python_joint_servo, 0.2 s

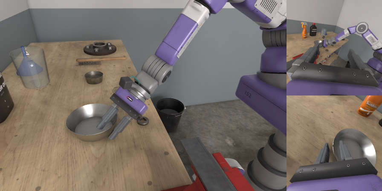R joints -17 61 -20 87 137 18 1, 677 -42 33, 71 32 -63, 63 -69 36, 35. L joints 49 3 -2 124 62 91 46, 337 267 313, 50 -86 -7, -86 -50 13, 94. Torso joints 274. Camera 678 347 389, -21 -82 -53, -97 24 3
right.servo_j([-0.297, 1.072, -0.355, 1.516, 2.391, 0.316, 0.019])
right.gripper.move(0.035)
left.servo_j([0.849, 0.054, -0.041, 2.160, 1.083, 1.595, 0.805])
left.gripper.move(0.094)
torso.move(0.274)

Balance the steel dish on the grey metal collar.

right.gripper.move(0.000)
